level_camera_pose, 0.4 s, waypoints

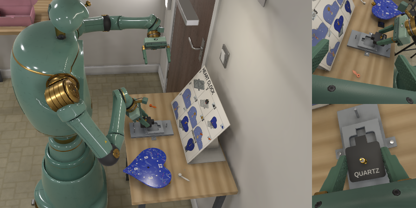R 35 1175 1107, 60 80 9, 14 0 -99, 55. L 79 969 1330, 18 56 -81, -97 -1 -23, 110. Base. Camera 1252, 5 69 72, 100 -7 0
R509794527560580509514500401055 L520742582518556419403499477110 B500500500

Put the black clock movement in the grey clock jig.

R512795527560580509514500401045
